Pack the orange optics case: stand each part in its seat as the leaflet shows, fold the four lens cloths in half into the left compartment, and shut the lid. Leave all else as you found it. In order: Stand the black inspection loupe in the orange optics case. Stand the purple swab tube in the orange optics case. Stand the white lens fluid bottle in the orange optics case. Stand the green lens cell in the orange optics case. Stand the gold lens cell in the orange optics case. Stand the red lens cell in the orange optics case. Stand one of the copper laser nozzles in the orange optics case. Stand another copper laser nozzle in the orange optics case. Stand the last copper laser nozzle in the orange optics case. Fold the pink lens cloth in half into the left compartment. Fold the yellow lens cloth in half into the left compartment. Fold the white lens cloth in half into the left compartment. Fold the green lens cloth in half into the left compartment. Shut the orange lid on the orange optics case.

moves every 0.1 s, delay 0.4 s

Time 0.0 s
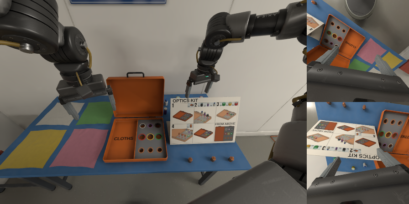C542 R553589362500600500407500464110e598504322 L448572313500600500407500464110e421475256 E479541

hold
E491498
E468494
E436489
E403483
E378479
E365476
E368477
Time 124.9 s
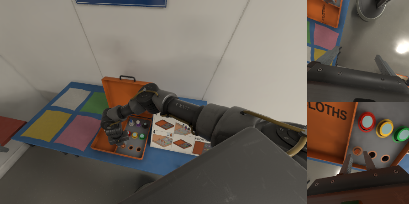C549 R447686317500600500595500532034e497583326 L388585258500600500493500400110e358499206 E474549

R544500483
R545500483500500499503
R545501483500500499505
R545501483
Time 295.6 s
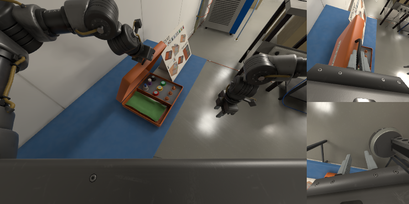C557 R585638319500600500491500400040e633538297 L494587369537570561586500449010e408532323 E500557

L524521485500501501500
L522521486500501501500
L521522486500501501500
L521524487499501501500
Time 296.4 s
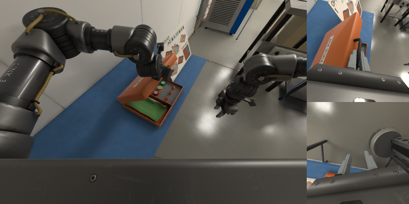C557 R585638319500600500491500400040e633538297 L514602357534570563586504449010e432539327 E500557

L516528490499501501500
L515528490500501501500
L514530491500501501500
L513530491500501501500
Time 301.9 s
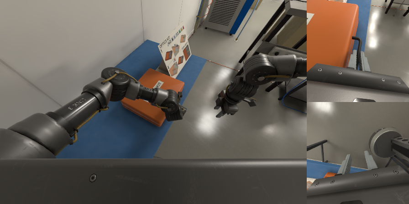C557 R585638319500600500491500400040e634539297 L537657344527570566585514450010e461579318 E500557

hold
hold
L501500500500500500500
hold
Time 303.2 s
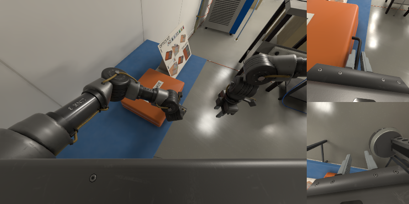C557 R585638319500600500491500400040e633539297 L537656344527570566585514450020e461579317 E500557

hold
L498495497
L496490492
R499499499 L494485486
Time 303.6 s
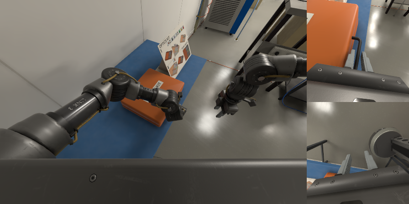C557 R585638319500600500491500400040e633539297 L537657344527570566585514450020e461579317 E500557

L492482482499501500500
L489479480499502501500
R500500500500500500540 L487478480498502502540e497505499
R500500500500500500540 L486478480496504503540e503490502
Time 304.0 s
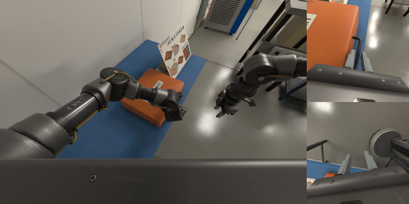C558 R585638319500600500491500400040e633539297 L536654342527570566585515450020e460579318 E500557

R500500500500500500540 L484479481494505505540e507469509
R500500500500500500540 L480479482493507507540e505454513
R500500500500500500540 L478480483492508508540e499450513
R499500500500500500539 L477480483492508508540e496447512
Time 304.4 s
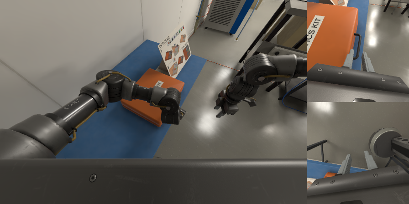C557 R585638319500600500492500400040e633538297 L531645333528572564584514447032e457581318 E500557

L476480483491508508528e493446509
L476480482491508509500e493448506
L477480482491508509500e492450502
L477481482491509508500e491448500
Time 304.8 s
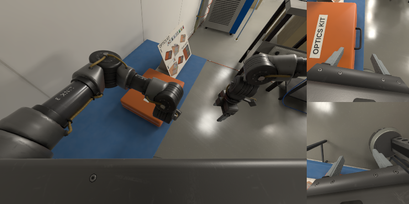C557 R585638319500600500492500400093e633538297 L523636326528580553576516437090e457565322 E500557

L478482483491508507500e490451497
L482482486492507506500e489462497
L484487487493506506500
L488490491495504504500
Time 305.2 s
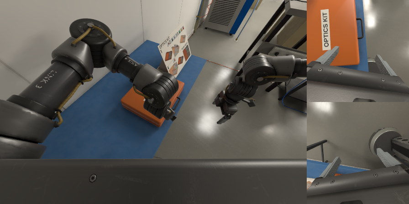C557 R585638319500600500492500400110e633538297 L513628318523589540566515426110e455543325 E500557

R500500500 L492493494497503503500
hold
L499499499
hold
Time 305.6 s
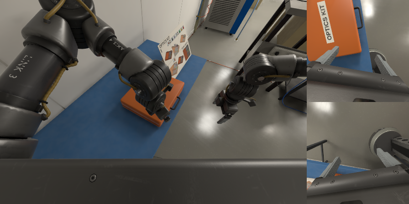C557 R585638319500600500492500400110e633539297 L506621312519594528557513419110e450528324 E500557

hold
hold
hold
hold
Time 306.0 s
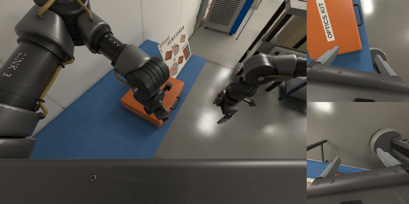C557 R585638319500600500492500400110e633539297 L504620311518595526556512418110e448526324 E500557

hold
hold
hold
hold
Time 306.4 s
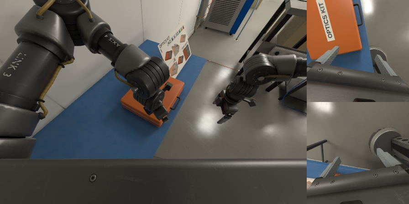C557 R585638319500600500492500400110e633539297 L504620311518595526556512418110e448526324 E500557

hold
hold
hold
hold
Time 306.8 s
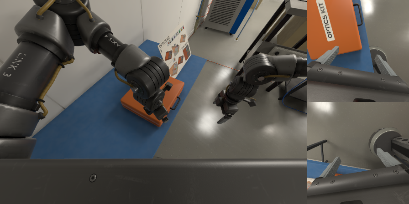C557 R585638319500600500492500400110e633539297 L504620311518595526556512418110e448526324 E500557

done
